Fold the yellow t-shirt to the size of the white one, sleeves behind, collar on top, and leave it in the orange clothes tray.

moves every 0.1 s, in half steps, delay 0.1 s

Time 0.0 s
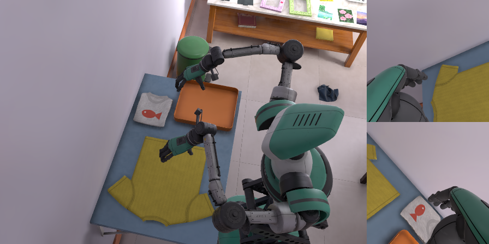C554 R519840548500600500400500493096t515488623i521606624m504606625r487607622l472604602e627794564 L505840459500600500600500506096t515512623i521394624m504394625r487393622l472396602e549809378

hold
R499500497 L501500498 B500500499
R496500494500498500500 L500500494500498500500 B500500497
R491500490 L498500488 B500500494
R488498486500496500500 L498498484500496500500 B500500492
R484498482500496500500 L498498480500496500500 B500500489
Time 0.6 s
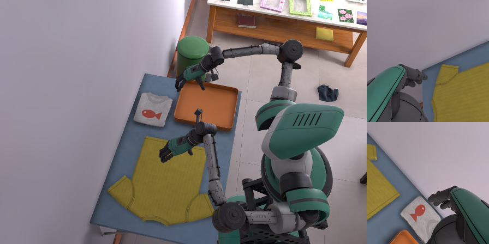C554 R519840548500600500400500493096t515488623i521606624m504606625r487607622l472604602e626794565 L505840459500600500600500507096t515512623i521394624m504394625r487393622l472396602e549809378

R481498479500494500500 L499500476500494500500 B500500486
R478500475500494500500 L499500471500494500500 B500500483
R476500470500492500500 L498500469500492500500 B500500481
R473500467500492500500 L496500464500492500500 B500500480
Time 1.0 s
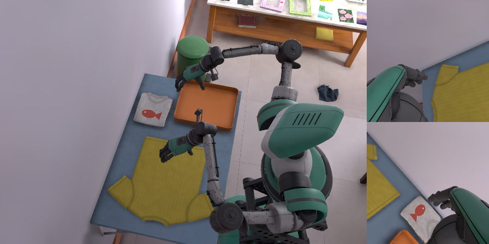C554 R519840548501600500400501493096t515488623i521606624m504606625r487607622l472604602e626795566 L505840459500600500600500506096t515512623i521394624m504394625r487393622l472396602e547810377

R469498465500490500500 L497500462500492500500 B500500479
R468498463499490502500 L497498460500490500500 B500500477
R468500463499490502500e462500503 L497498460500490500500 B500500476
R468500463500492500500e461492499 L497498460498490499500 B500500476
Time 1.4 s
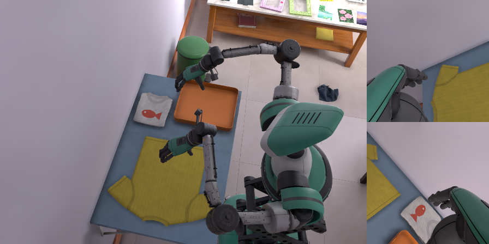C554 R519840547501600500400501492096t515488623i521606624m504606625r487607622l472604602e625798569 L505840458500600500600500507096t515512623i521394624m504394625r487393622l472396602e543810377

R468498463500492500500e460488496 L498500458498490499500e508496471 B500500477
R468498463500490500500e464482493 L498500458500490500500 B500500477
R470498463499490502500 L497498460500492500500 B500500477
R471500466499492502500 L499500462500492500500 B500500478
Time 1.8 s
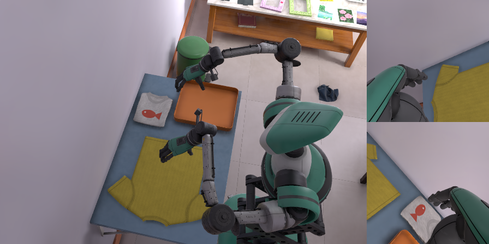C554 R519840547501600500400501493096t515488623i521606624m504606625r487607622l472604602e625795568 L505840458500600499600500507096t515512623i521394624m504394625r487393622l472396602e540810377

R474500469499492502500 L499500467500492500500 B500500480
R475500472500492500500 L498500469500492500500 B500500482
R478500475500494500500 L496500472498494499500 B500500483
R482500477500494500500 L498500475498494499500 B500500486
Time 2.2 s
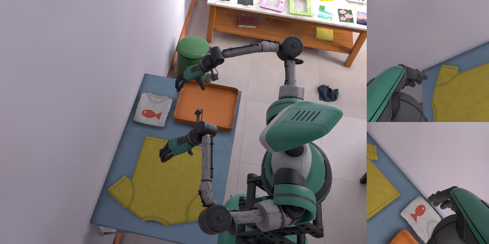C554 R519840548500600500400501493096t515488623i521606624m504606625r487607622l472604602e626791567 L505840459499600500600501507096t515512623i521394624m504394625r487393622l472396602e537811377

R486498481 L500498480 B500500488
R490498487499496502500 L500498485500498500500 B500500491
R492498492 L499500491500498500500 B500500494
L500500496
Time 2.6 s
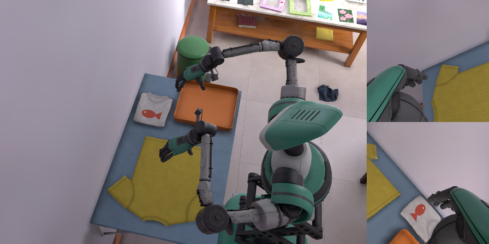C554 R519840548500600500400500493096t515488623i521606624m504606625r487607622l472604602e626788565 L505839459500600499600500506096t515512623i521394624m504394625r487393622l472396602e535811377

R498500499
hold
hold
hold
R500506500e498514506 L500506500e494522504
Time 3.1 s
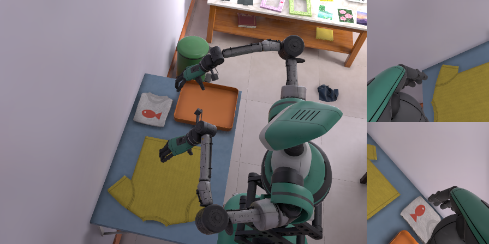C554 R519840548500600500400500493096t515488623i521606624m504606625r487607622l472604602e626788565 L505840459500600499600500506096t515512623i521394624m504394625r487393622l472396602e535812377

R498522499e495538513 L498522499e485556511
R497542501e493562517 L497542501499500497500e478588517
R497554503499500497500e492574518 L495556502e475602518
R496554500e491574516 L496556500e478596517
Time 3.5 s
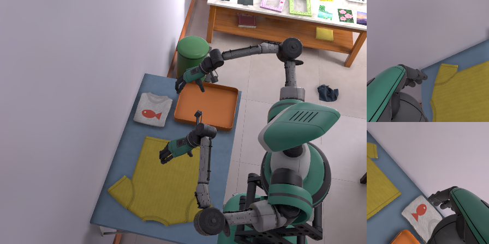C554 R519845548500600500400500493096t515488623i521606624m504606625r487607622l472604602e625795567 L505844459500600499600500506096t515512623i521394624m504394625r487393622l472396602e532822379

R498548499e495568513 L498548499e481572509
R503540499e495566511 L503540499e483548504
R503538499e495566511 L503538499e485536500
R501538498e495566511 L502538501e486532498
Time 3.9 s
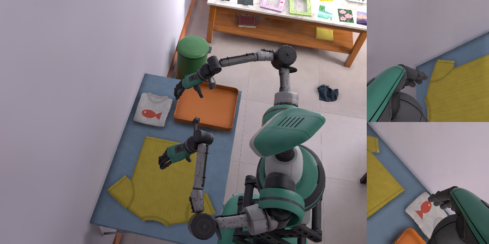C554 R518856548501600500400501493096t515488623i521606624m504606625r487607622l472604602e624810571 L504855459501600499600499506096t515512623i521394624m504394625r487393622l472396602e528838381

R500536500e496564509 L500536500e486528498
R502534501e496566509 L501534498e486526498
R504526500502500501500e496566509 L503526499e485524500
R504508500e500550506 L504510500501500503500e488514502
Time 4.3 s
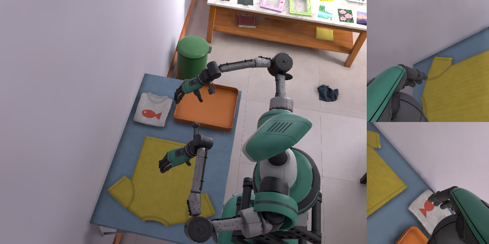C554 R518864548501600500400501493096t515488623i521606624m504606625r487607622l472604602e623824573 L504864459501600499600499506096t515512623i521394624m504394625r487393622l472396602e525845380

Re501520503 L504496500
R503494499
hold
R503504499500500500500
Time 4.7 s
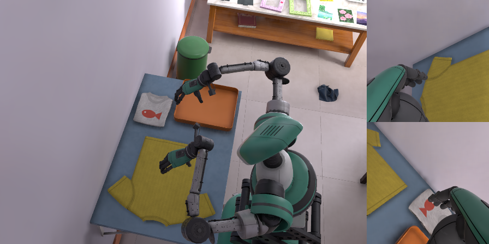C554 R519864548500600500400500493096t515488623i521606624m504606625r487607622l472604602e623830573 L505864459499600500600501506096t515512623i521394624m504394625r487393622l472396602e524846380

hold
R499502502
R500502511497502501500
R501502524497508503500
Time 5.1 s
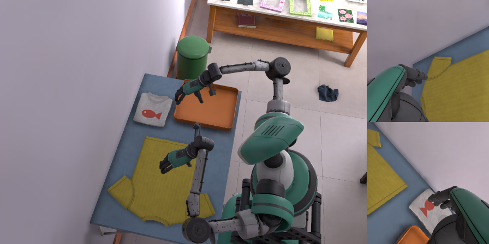C554 R519865548500600500400500493096t515488623i521606624m504606625r487607622l472604602e623831574 L505864459500600499600500506096t515512623i521394624m504394625r487393622l472396602e524846380

R503506540495514502500e513522505
R502510551492518503500e514534508
R502518562490522504500e513546510
R501526565488524503500e511558511
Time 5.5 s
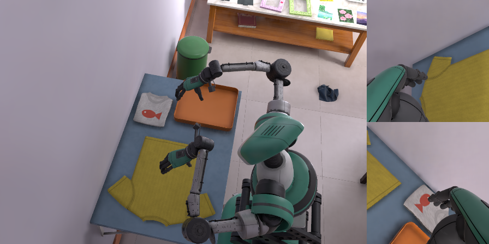C554 R519866555498600496400498502096t515488623i521606624m504606625r487607622l472604602e625836575 L505865459500600499600500506096t515512623i521394624m504394625r487393622l472396602e524846380

R498536562484524502500e504566510
R490548554482524501500e491576511
R481556540483522499500e480580507 Le502498496
R469564522484518497500e466580503
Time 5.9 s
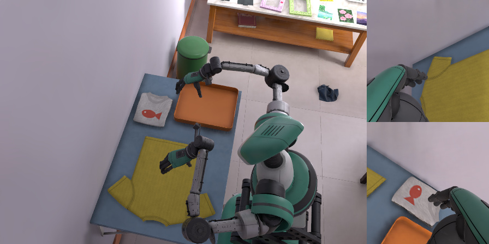C554 R518873568494599485402497520096t515488623i521606624m504606625r487607622l472604602e626850577 L505864459500600499600500506096t515512623i521394624m504394625r487393622l472396602e524846380

R455564498484512497500e449580498
R443566476487508495500e434576492
R431556453492504494500e419562485
R422546432496500494500e408546481
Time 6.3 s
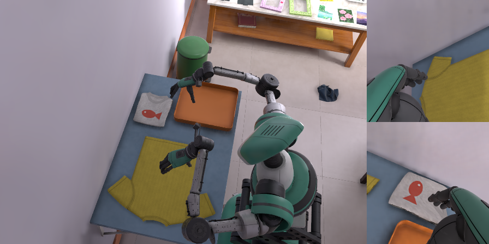C554 R510887568495596474404503529096t515488623i521606624m504606625r487607622l472604602e616867577 L505864459500600499600501506096t515512623i521394624m504394625r487393622l472396602e524846380

R420532416502496494500e402532476
R420518407509494495500e400516471
R423504405512492497500e402502465
R431492406516492498500e409490464
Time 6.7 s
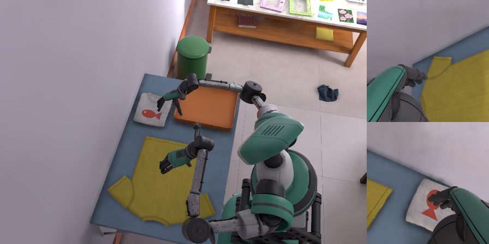C554 R495894554500596474404508528096t515488623i521606624m504606625r487607622l472604602e596874572 L505865459500600499600500506096t515512623i521394624m504394625r487393622l472396602e524846380

R440484410519492501500e418480463
R449482420521494502500e430476464
R457478432520494504500e442472467
R467478445520496504500e453474472
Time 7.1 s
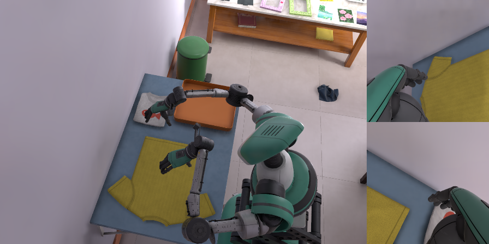C554 R480892533503599488403505522096t515488623i521606624m504606625r487607622l472604602e578871564 L505864459500600499600501506096t515512623i521394624m504394625r487393622l472396602e524846380

R476480459516498504500e465480479
R486486472509498504500e478486486
R493492486506498502500
hold
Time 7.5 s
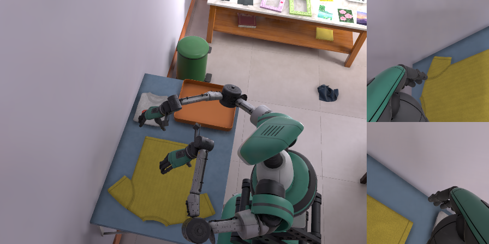C554 R474889525500600499402501520096t515488623i521606624m504606625r487607622l472604602e570866559 L505865459500600499600500506096t515512623i521394624m504394625r487393622l472396602e524846380

hold
hold
R500502500t500504501i500497501m500496500r500496500l500497502 L489508500500502500500t500497501i500503501m500504500r500504500l500503502e504492491
R499506497t500509501i500491501m500491500r500491500l500493504 L477516499t500491501i500509501m500510500r500510500l500507504e506486485
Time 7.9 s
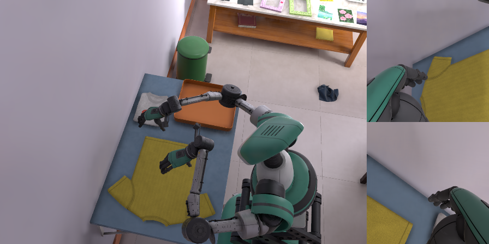C554 R474888524500600500402500520096t515488623i521606624m504606625r487607622l472604602e569866559 L505865459500600499600500506096t515512623i521394624m504394625r487393622l472396602e524846380

R499508497t500511501i500489501m500488500r500488500l500491504 L467520497500504500500t500488501i500511501m500512500r500512500l500509504e509482480
R499510497t500513500i500488500m500488500r500488500l501491504 L462522497500504500500t500488500i500512500m500512500r500512500l501509504e508486477
R498508499t500512500i500489500m500488500r500488500l501492503 L456524497500506500500t500489500i500511500m500512500r500512500l501508503e505498483
R498512499t500512500i500489500m500488500r500488500l500491502 L454528496500506500500t500488500i500511500m500512500r500512500l500509502e502512486
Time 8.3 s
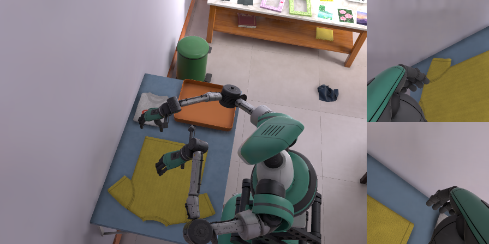C554 R473889524500600500402500520082t515499624i521595626m504595625r488595622l472596607e569866559 L499868458500600499600500504081t515501625i521405626m504405625r488405622l472404607e525843377

R498510499t500513500i500489500m500488500r500488500l500488501 L450532496500506500500t500487500i500511500m500512500r500512500l500512501
R499514497t500512500i500489500m500488500r500488500l500487500 L445534496502506501500t500489500i500511500m500512500r500512500l500513500
R496512498t500510500i500488500m500489500r500489500l500489500 L442534497502506501500t500490500i500512500m500511500r500511500l500511500
R496514498t500502500i500497500m500499500r500495500l500495500 L441536497500508500500t500492500i500506500m500505500r500505500l500505500
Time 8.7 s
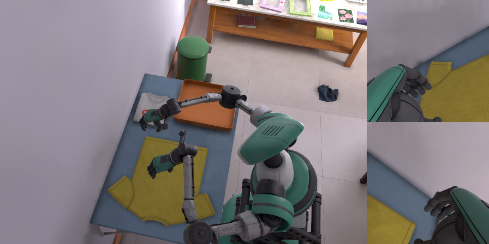C554 R473892523500600500402500520047t515517624i521578626m504578625r488578622l473580609e569867559 L488875458500600499600500499047t515484624i521422626m504423625r488422622l473420609e525846375

R499514497t501515497i500491498m500496499r500497500l500497500 L439536496499508502500t500497500i500504500m500503500r500503500l500503500
R499514497t500502500i500498500m500497500 L439538496501508503500t500501500m500501500
R498514499t500506498i500495499m500496499 L439538496502508501500t500496499i500505499m500503499
R496514498t501516496i500490498m500494499 L437540495500508500500t500498500i500501500m500501500
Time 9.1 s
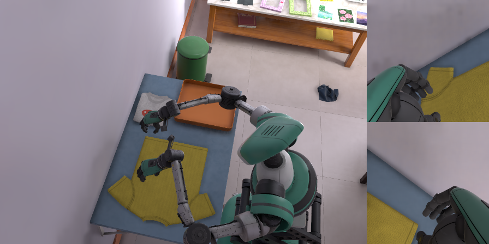C554 R472895523500600500402500520028t516528623i521569625m504571625r488571622l472573609e569869558 L475883457500600499600500494035t515479625i521429626m504429625r488429622l472427609e525851375

R497514497t500497501i500501500m500500501 L439538496500508500500i500499500
R499514497i500505501m500501501 L441538497502506501500
R498514499 L442534497501506503500
R498512499m500501500 L445532496501506503500
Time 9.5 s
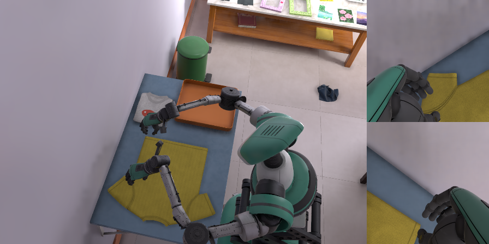C554 R472898523500600500402500520026t515528624i521568625m504569625r488571622l472573609e569870558 L462891457501600499599499488032t515477624i521430625m504430625r488429622l472427609e524855377

R499510497 L449530498501506503500
R499510497 L451530497500506500500
R499510497 L455526498500506500500
R498510499 L460524498502506501500
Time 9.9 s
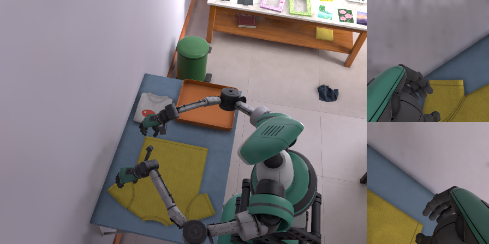C554 R471901522500600500402500520032t515524624i521570625m504570625r488571622l472573609e569871557 L450898456501600499599499483032t515477625i521430625m504430625r488429622l472427609e523858381

R498508499 L466522499
R498506499 L471516496499502502500
L483508499499502502500
hold
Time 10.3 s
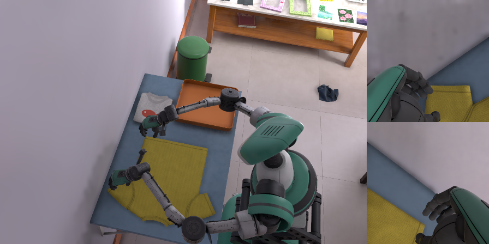C554 R471903522500600500402500520032t515524624i521570625m504570625r488571622l472573609e569872557 L443903456501600500598499480032t515477625i521430625m504430625r488429622l472427609e522860385

hold
hold
hold
hold
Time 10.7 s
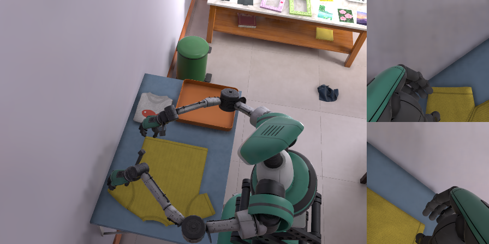C554 R471903522500600500402500520032t515524624i521570625m504570625r488571622l472573609e569872557 L442903456500600500598500480032t515477625i521430625m504430625r488429622l472427609e522860386

R502502501 L500502500
R502506501 L497506501
R500508500 L497508503
R499510502 L497510503
R499510502 L497510503
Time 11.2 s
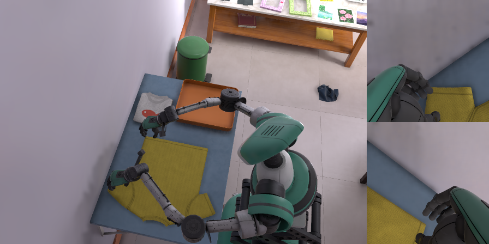C554 R471904522500600500402500520032t515524624i521570625m504570625r488571622l472573609e569872557 L441904456500600500598500480032t515477625i521430625m504430625r488429622l472427609e522861387

R500510500 L497510503
R500510500 L496508505
R500510500 L495508502
R501510503500502500500 L495510502
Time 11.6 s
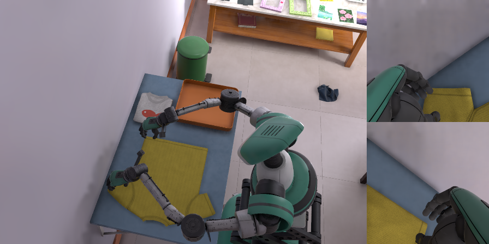C554 R471907522500600500402500520032t515524624i521570625m504570625r488571622l472573609e569873557 L440907457500600500598500480032t515477625i521430625m504430625r488429622l472427609e522862388

R501508503 L497510503e500496504
R499508502 L498510504
R499508502 L497508503
R500510500 L497510503
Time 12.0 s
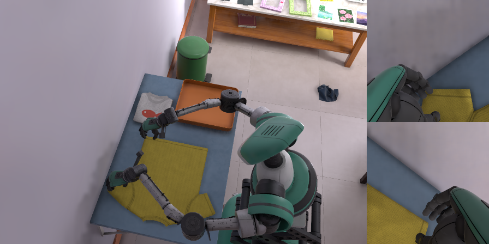C554 R470909523500600500402500521032t515524624i521570625m504570625r488571622l472573609e570874557 L440909457500600500598500480032t515477625i521430625m504430625r488429622l472427609e522862389

R500510500 L495508502
R500510500 L495508502
R502510501 L497510503
R502510501 L498510504
